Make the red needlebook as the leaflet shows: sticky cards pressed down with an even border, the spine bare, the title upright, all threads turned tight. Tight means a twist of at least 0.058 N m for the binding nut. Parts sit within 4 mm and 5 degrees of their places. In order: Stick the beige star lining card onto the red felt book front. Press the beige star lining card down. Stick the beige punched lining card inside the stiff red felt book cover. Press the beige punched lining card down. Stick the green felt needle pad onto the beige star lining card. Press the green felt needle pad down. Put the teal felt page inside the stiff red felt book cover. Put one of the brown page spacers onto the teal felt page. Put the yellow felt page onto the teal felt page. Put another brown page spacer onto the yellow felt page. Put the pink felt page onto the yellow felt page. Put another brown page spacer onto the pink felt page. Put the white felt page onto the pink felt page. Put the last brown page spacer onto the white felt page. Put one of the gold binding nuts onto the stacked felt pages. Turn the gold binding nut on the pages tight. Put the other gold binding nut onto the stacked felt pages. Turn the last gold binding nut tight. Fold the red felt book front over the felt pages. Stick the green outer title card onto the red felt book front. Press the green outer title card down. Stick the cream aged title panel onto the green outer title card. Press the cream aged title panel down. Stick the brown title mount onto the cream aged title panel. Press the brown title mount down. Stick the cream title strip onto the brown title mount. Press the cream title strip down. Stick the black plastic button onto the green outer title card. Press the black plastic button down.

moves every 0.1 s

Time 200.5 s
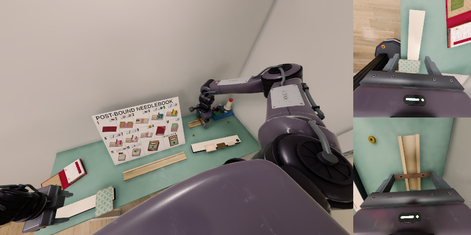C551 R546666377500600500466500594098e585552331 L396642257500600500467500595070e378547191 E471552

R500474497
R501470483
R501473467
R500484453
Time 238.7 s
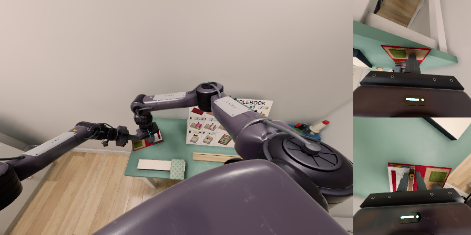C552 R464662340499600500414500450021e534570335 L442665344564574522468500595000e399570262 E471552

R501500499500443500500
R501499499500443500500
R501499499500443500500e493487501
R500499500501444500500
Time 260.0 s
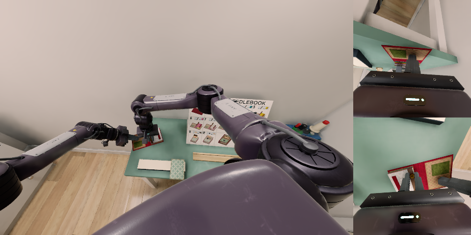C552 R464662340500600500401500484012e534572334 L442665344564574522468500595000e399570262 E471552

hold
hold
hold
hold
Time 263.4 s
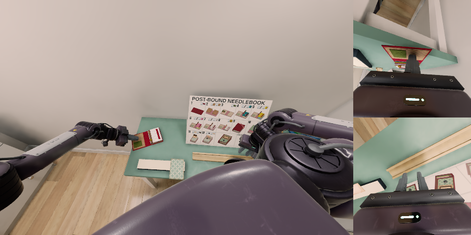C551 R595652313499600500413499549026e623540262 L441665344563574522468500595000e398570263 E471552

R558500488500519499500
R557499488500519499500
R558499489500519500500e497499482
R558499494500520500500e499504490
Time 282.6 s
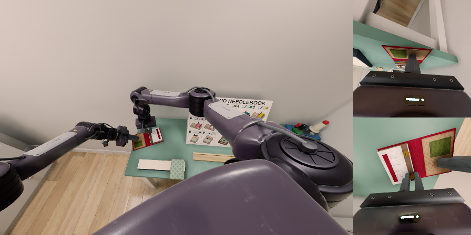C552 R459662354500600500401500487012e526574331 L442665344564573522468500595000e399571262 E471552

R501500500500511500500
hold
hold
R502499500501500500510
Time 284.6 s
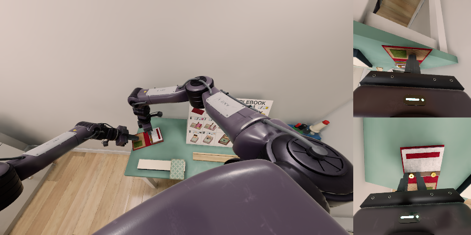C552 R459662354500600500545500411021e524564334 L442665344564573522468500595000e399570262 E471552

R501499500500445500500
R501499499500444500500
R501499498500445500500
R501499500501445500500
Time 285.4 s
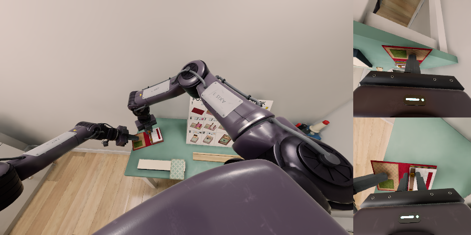C552 R459662354500600500582499557021e519551333 L442665344564573522468500595000e399571262 E471552

R501499500500445500500e498501498
R502500500500445500500e497502499
R501499499500445500500e497502499
R501499499500445500500e497501499
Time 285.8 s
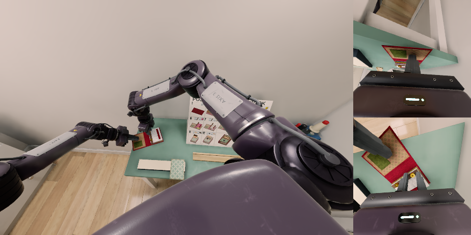C552 R459662354500600500512500599021e519551333 L442665344564573522468500595000e399571262 E471552

R501500499500445500500e498503499
R500499500500445501500e499502500
R501499500500445500500e497501499
R501499499500445500500e496500498
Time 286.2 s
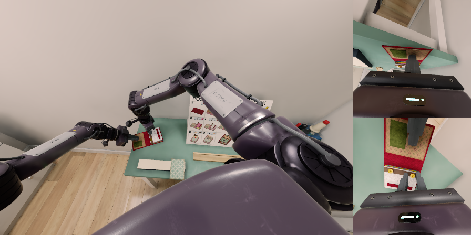C552 R459661354500600501433500574021e519550333 L442665344564573522468500595000e399570262 E471552

R501500499500445500500
R501500499500449500479
R501499499500468500500
hold
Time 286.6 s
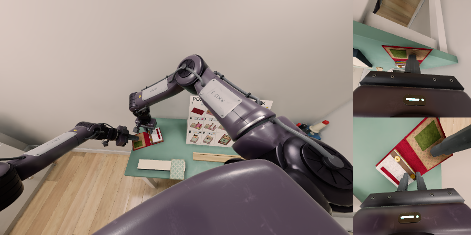C552 R459662354500600501403500523017e517547332 L442665344564573522468500595000e399571262 E471552

R501499500500499500500
hold
hold
R501500500500504500500
R501500500500524500500
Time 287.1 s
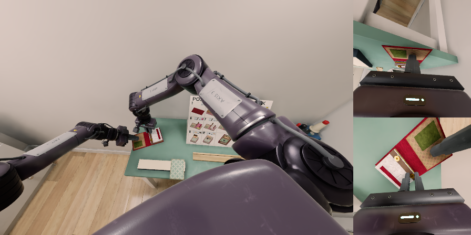C552 R459662354500600500403500524013e516547332 L442665344564573522468500595000e399571262 E471552

R501500500500546500500
R502499500500555500500
R502499500500556500500
R502500499500556500500
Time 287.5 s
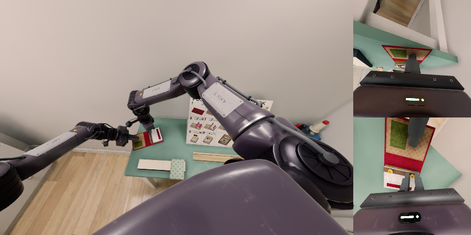C552 R459662354500600500449500586013e520553333 L442665344564573522468500595000e399571262 E471552

R502500499500556500500
R502500499500556500500
R502500499500556500500
R502500499500556500500
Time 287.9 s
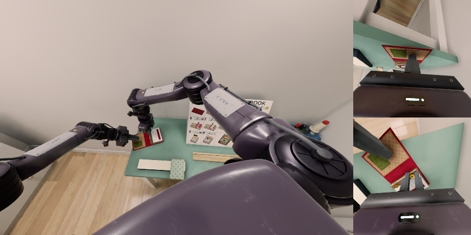C552 R459662354500600500533500595013e523560334 L442665344565573522468500595000e399571262 E471552

R501499499500556500500
R501499499500556500500
R501500499500555500500
R501500498500556500500
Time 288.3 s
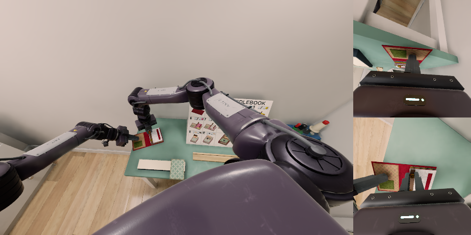C552 R459662354500600501593500537013e525566333 L442665344564573522468500595000e399571262 E471552

R501499498500556500500
R500499498500556501500
R500499499500556501500
R500499499499556501500e496505498
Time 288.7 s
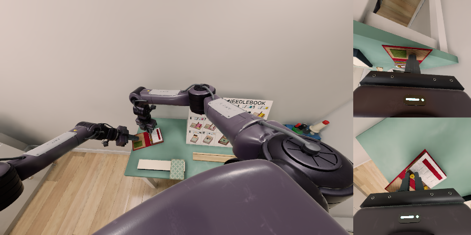C552 R459662354500600501588500453013e526571332 L442665344564573522468500595000e399571262 E471552

R499499499499556501500
R499499499500556500500e497500498
R499500499500556500500
R499499499500556500500e496500498
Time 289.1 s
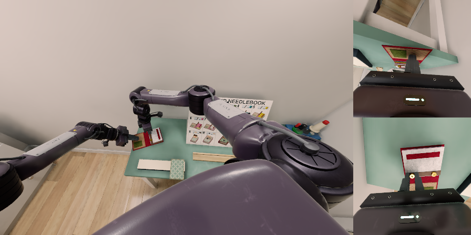C552 R459662354500600500531500405013e526572332 L442665344564573522468500595000e399571262 E471552

R500499499500556501500e498499500
R500499499500556501500e498498500
R500499499500557500500e496499499
R500499500500557500500e496501498
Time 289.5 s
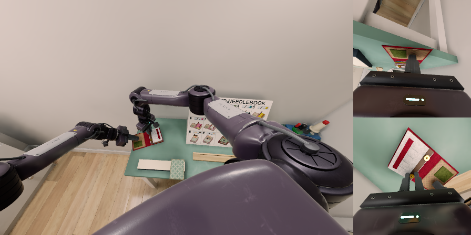C552 R459662354500600500448500415013e526572332 L442665344564573522468500595000e399571262 E471552

R500499500500556501500e497499500
R501499500500556501500
R501499500500552500500
R501500500500532500500
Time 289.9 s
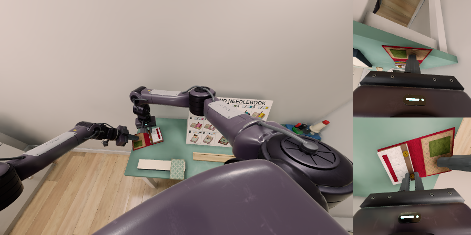C552 R459661354500600500401500484013e526573331 L442665344564573522468500595000e399570262 E471552

R502499499500511500500
hold
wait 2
R501499500500500500510
R501499500500500500509
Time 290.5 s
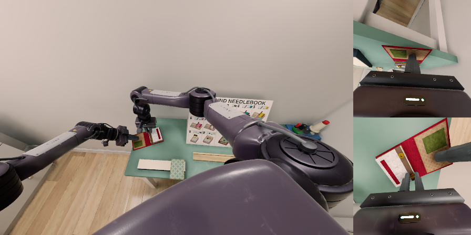C552 R459661354500600500400500503013e527574331 L442665344564573522468500595000e399570262 E471552

hold
hold
hold
hold
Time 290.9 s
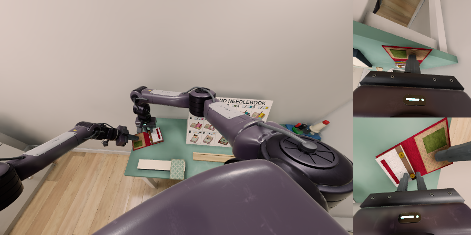C552 R459661354500600500400500503022e527574331 L442665344564573522468500595000e399570262 E471552

R501500498500491500500
R501500498500469500500
R501499499501451500500e494488503
R501499500501445500500
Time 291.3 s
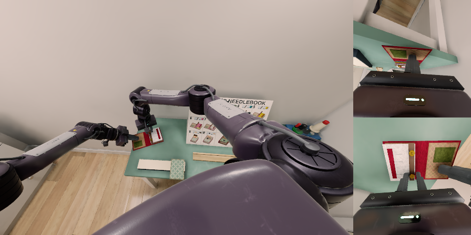C552 R459661354500600501413500451022e526571332 L442665344564573522468500595000e399570262 E471552

R501499500500444500500
R501500499500444500500
R500500498500443500500
R500499499500443500500
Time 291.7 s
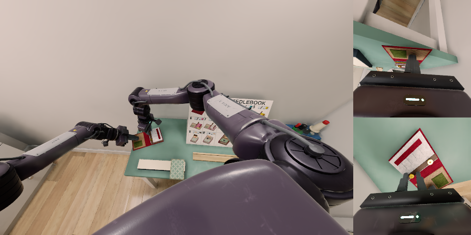C552 R459662354500600500481500402022e525567333 L442665344564573522468500595000e399570262 E471552

R501499499500444500500e491486501
R501499499501444500500
R501499500501444500500
R501500499500444500500
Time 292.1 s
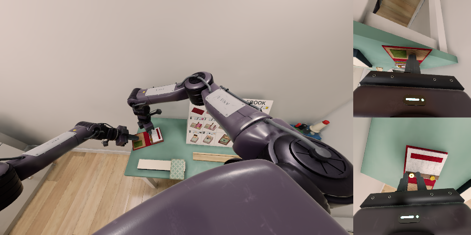C552 R459661354500600501563501422022e523560334 L442665344564573522468500595000e399570262 E471552

R501500499500444500500
R500499499500444500500e491486497
R501499499500444500500
R501499500501444500500
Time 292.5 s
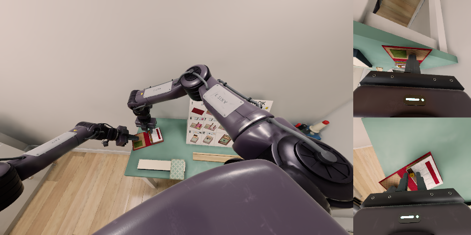C552 R459662354500600500600500497022e521555334 L442665344564573522468500595000e399571262 E471552

R501500499500444500500
R501500499500444500500e494497498
R501499500500444500500e496502499
R501499500500444500500e496502499
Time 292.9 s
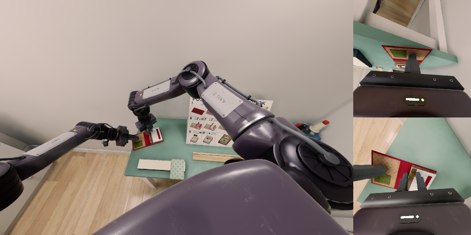C552 R459662354500600500574500567022e519552333 L442665344564573522468500595000e399571262 E471552

R501499500500444500500e496502499
R501500499500444500500e498502498
R501500499500444500500e498502498
R501500499500444500500e498502498
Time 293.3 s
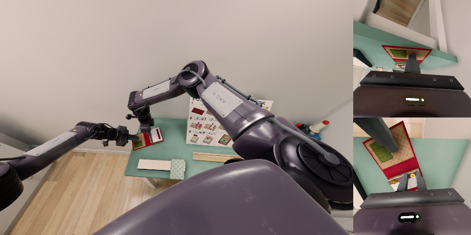C552 R459662354500600500497500600022e519551333 L442665344564573522468500595000e399571262 E471552

R501500499500444500500e497503499
R501499499500444500500
R501499500500444500500
R500499500500443500500
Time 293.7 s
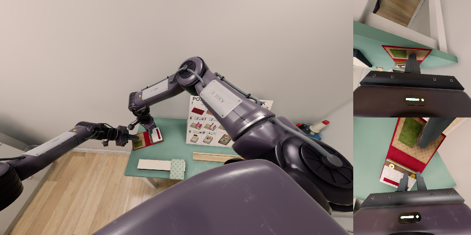C552 R459662354500600501416500554022e517548332 L442665344564573522468500595000e399570262 E471552

R500499499500453500479e492494496
R501499499500475500500
hold
hold
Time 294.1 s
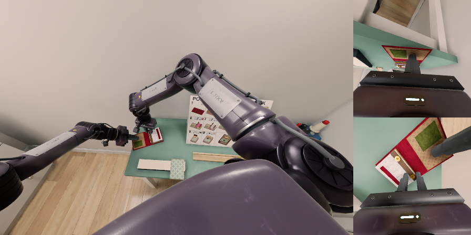C552 R459662354500600501403500523016e516546332 L442665344564573522468500595000e399570262 E471552

hold
hold
R501500500500509500500
R501500500500531500500
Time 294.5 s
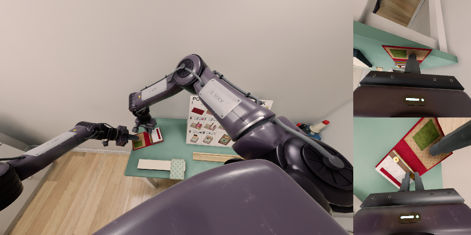C552 R459662354500600501406500535013e516546332 L442665344564573522468500595000e399570262 E471552

R501500500500549501500
R501500500500556501500
R502500499500556500500
R502500499500556500500
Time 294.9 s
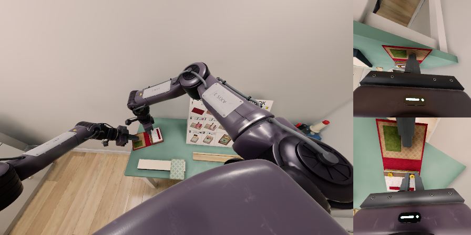C552 R459662354500600501454500589013e520553333 L442665344564573522468500595000e399570262 E471552

R502500499500556500500
R502500499500556500500
R502499499500556500500
R501499499500556500500
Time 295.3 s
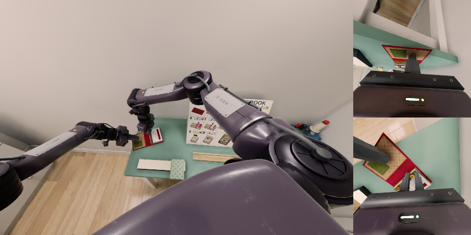C552 R459662354500600500548500588013e523559334 L442665344564573522468500595000e399570262 E471552

R501500499500557500500
R501500499500556501500
R501499499500556501500
R500499498500556500500
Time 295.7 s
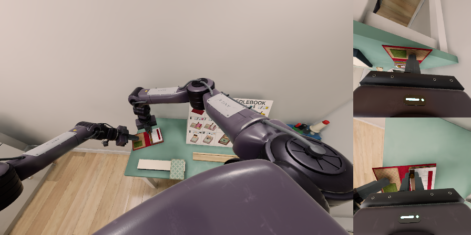C552 R459662354500600501595500530013e525566333 L442665344564573522468500595000e399570262 E471552

R500500498500556500500
R500500498500556500500
R499499498499556501500e498507497
R499499498500556501500
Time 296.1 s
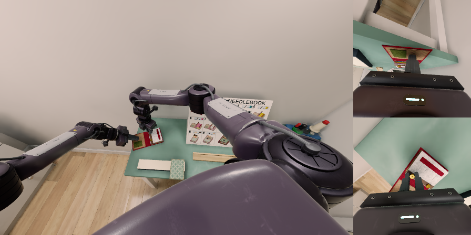C552 R459662354500600501578500438013e526570332 L442665344564573522468500595000e399570262 E471552

R499499499500556501500e497506497
R498499499500556501500
R498499499500556501500e496500499
R499499499500556501500
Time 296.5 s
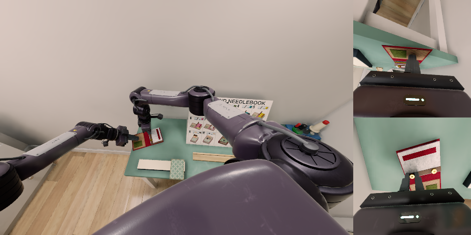C552 R459662354501600500503500400013e526572332 L442665344564573522468500595000e399570262 E471552

R499499499500556501500e497501499
R499499499500556501500e496497500
R499499499500556501500
R500499499500556500500e496499499
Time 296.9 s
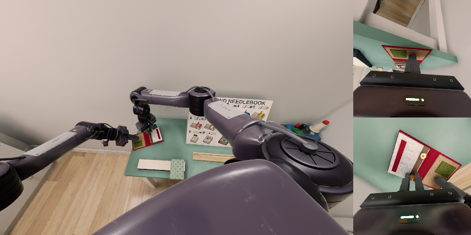C552 R459662354500600500426500433013e526573332 L442665344564573522468500595000e399570262 E471552

R500499499500556500500
R500499500500556500500
R501500500500547501500
R501500500500525501500
